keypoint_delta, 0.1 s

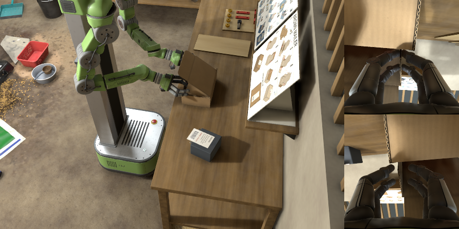R 30 1377 1354, 93 26 -25, 28 -6 96, 28, tips 19 -22 147, 18 22 147, -18 22 147, -18 -22 146. L 87 1379 1555, 95 26 -20, 19 6 98, 0, tips 18 4 146, 18 -9 146, -18 -8 146, -18 5 146. Base. Camera 2286, -3 76 65, 100 4 0

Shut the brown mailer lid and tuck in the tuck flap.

R460490514498498494501499503t500500500i500500500m500500500r500500500 L500500500500500500500500500t500484492i500521489m500522488r500481489 B500500500
